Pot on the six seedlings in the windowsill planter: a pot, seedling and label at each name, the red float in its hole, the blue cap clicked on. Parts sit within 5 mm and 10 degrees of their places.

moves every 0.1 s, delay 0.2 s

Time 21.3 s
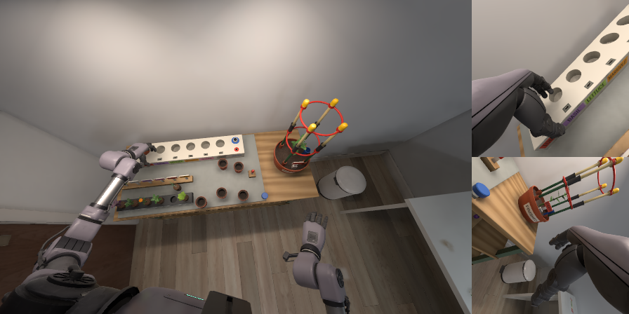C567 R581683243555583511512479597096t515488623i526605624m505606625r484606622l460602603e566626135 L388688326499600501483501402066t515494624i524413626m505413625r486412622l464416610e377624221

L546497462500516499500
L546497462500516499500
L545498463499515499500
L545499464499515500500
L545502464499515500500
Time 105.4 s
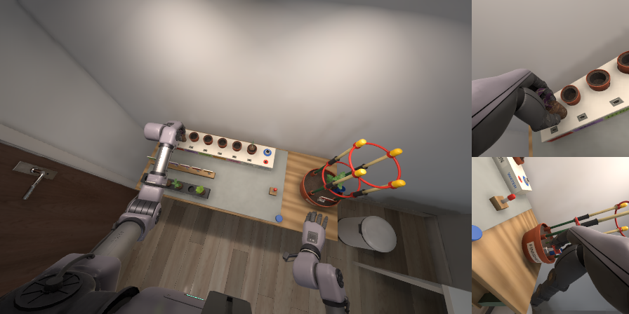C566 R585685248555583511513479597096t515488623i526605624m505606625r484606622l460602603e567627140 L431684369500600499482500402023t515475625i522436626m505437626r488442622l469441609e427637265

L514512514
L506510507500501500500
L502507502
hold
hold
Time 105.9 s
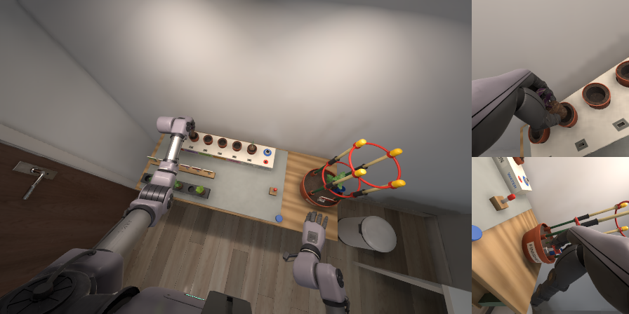C566 R585685248555583511513479597096t515488623i526605624m505606625r484606622l460602603e567627140 L439689376500600500476500403023t515475625i522436626m505437626r488442622l469441609e434633273

hold
L500502501499500501500
L500505502498500502500
L500511502
L500517501
L500520499
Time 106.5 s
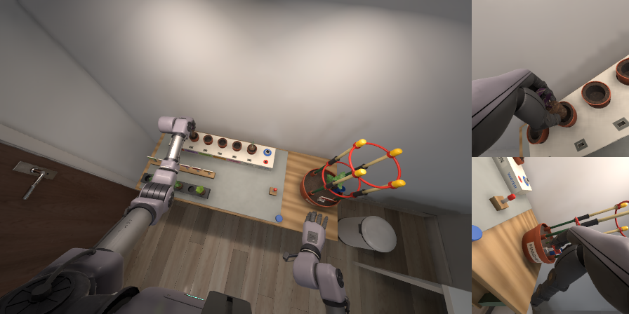C566 R585685248555583511513479597096t515488623i526605624m505606625r484606622l460602603e567627140 L439691377499600498476498403023t515475625i522436626m505437626r488442622l469441609e436632275

L500518500t501495499i500502499m500503499
L500511500t500498500i500501500m500501500
L500505500t500501500i500499500m500499500
Lr500499500l500499500
Lt500501500i500499500m500499500r500498500l500498500
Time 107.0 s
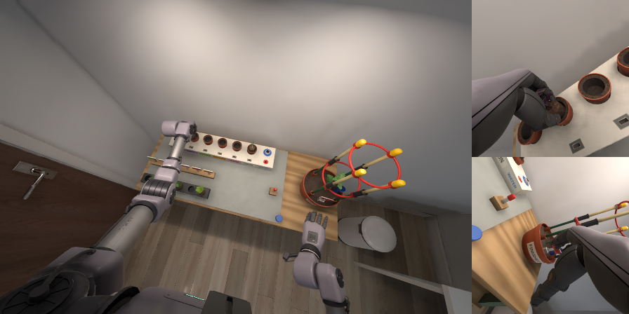C566 R585685248555583511513479597096t515488623i526605624m505606625r484606622l460602603e567627140 L438698377499600498476498403025t515476625i522436626m505437626r488442622l469441609e437631276

Lt500501500i500499500m500499500
Lt500503500i500497500m500497500r500496500l499496500
Lt500505500i501493500m500492500r499492500l498492500
Lt500507500i501490500m500489500r499490500l497488500
Lt500508500i501489500m500488500r499485500l497487501
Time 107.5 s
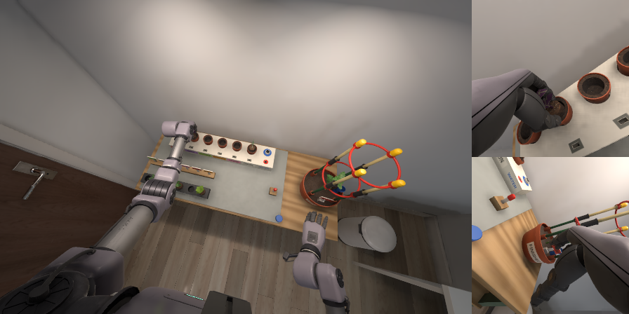C566 R585685248555583511513479597096t515488623i526605624m505606625r484606622l460602603e567627140 L439699377499600498476498403032t515479625i522432626m505432626r488438622l468436609e437631276

Lt500509499i501489499m500489499r499488500l497488500
Lr499487500l498491500
Lt500503500i500496500l499493499
hold
hold
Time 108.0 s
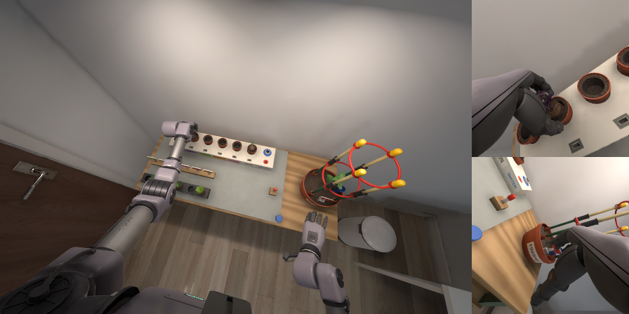C566 R585685248555583511513479597096t515488623i526605624m505606625r484606622l460602603e567627140 L439699377499600498476498403057t514490624i524417625m505418625r486418622l465419610e437631276

L500499500
hold
L500498500
L500498500
L500497500
L500497500
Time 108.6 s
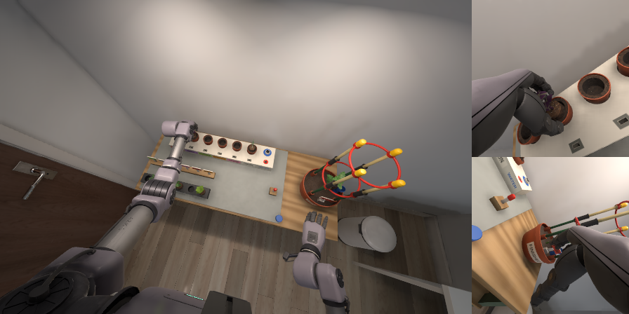C566 R585685248555583511513479597096t515488623i526605624m505606625r484606622l460602603e567627140 L439698377499600498476498403057t514490625i524417626m505417625r486417622l464417609e437631276

L500496500
L500494500
L500490500
L500481500
L500468500
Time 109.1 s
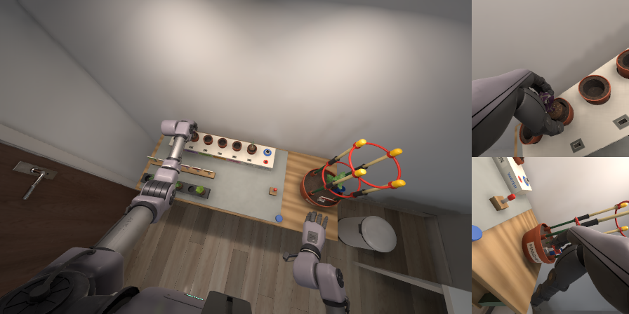C566 R585685248555583511513479597096t515488623i526605624m505606625r484606622l460602603e567627140 L439696376499600498476498403057t514490625i524417626m505417625r486417622l464417609e436631275

L500459497m500499500
L501458491500501500500
L504466479499502500500
L508480463499504500500
L511494450500505499500
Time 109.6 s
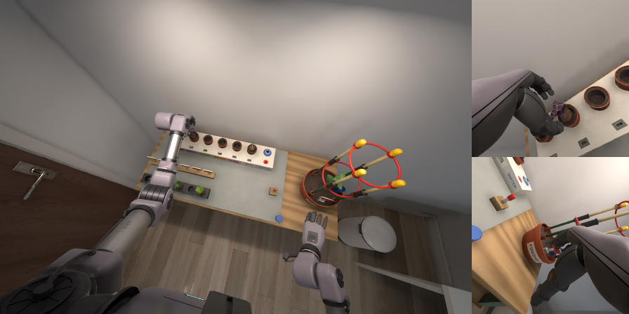C566 R585685248555583511513479597096t515488623i526605624m505606625r484606622l460602603e567627140 L439678374498600499475498403058t514490625i524417626m505417625r486417622l464417609e433635270

L513506444500505499500
L513511444500505499500
L513513444499505499500
L512514444499505499500
L512514444500506499500
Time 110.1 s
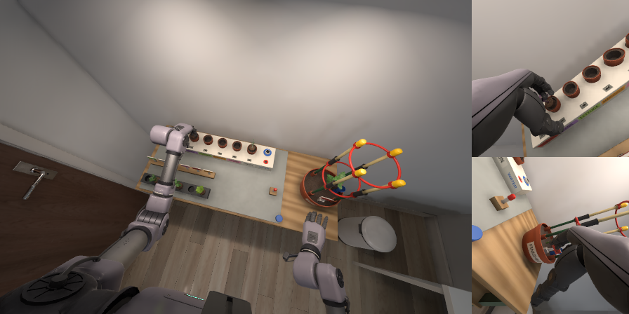C566 R585685248555583511513479597096t515488623i526605624m505606625r484606622l460602603e568627140 L445677348499600499467499405058t514490625i524417626m505417625r486417622l464417609e429646245

L512513444500506500500
L512513444500505500500
L512513445500505499500
L512513445500505499500
L512513446500505500500
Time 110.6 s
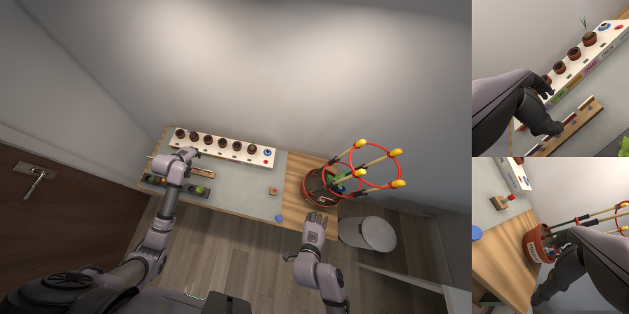C566 R585685248555583511513479597096t515488623i526605624m505606625r484606622l460602603e567627140 L450684320499600500459500409058t514490625i524417626m505417625r486417622l464417609e431649217

L511513452499505500500
L509513462499504499500
L505513476
L502510488500501500500
hold
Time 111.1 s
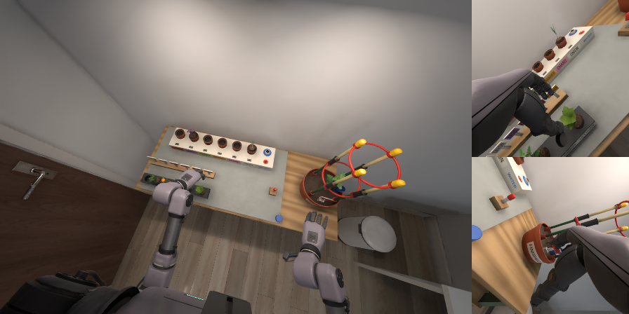C566 R585685248555583511513479597096t515488623i526605624m505606625r484606622l460602603e567627140 L455690296500600500452500412058t514490625i524417626m505417625r486417622l464417609e438646195

hold
hold
hold
L500503500
L500508500
L500519500
